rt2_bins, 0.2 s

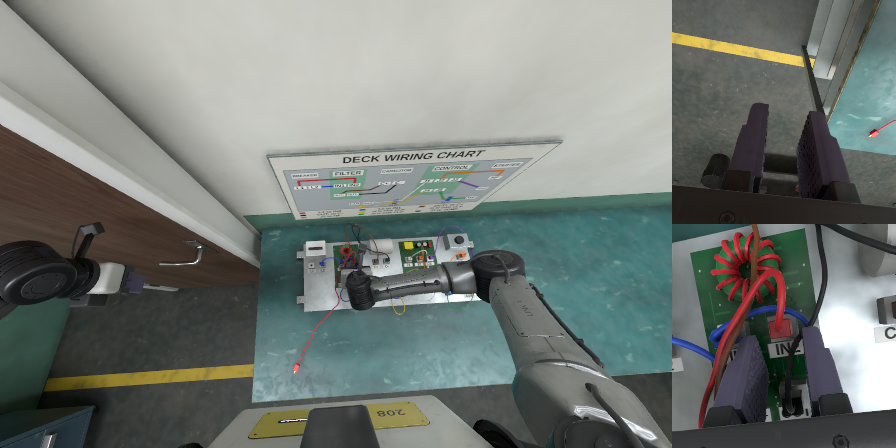R 352 -75 63, 53 0 -85, -1 -100 0, 28. L 300 450 337, 0 0 -100, 0 -100 0, 24. Base. Head -4 69. Camera 216 -4 851, 36 -2 -93, -6 -100 0

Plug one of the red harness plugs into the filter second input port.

0 117 130 148 129 135 126 180 128 128 128 128 128 128 190 128 128 128 128 128
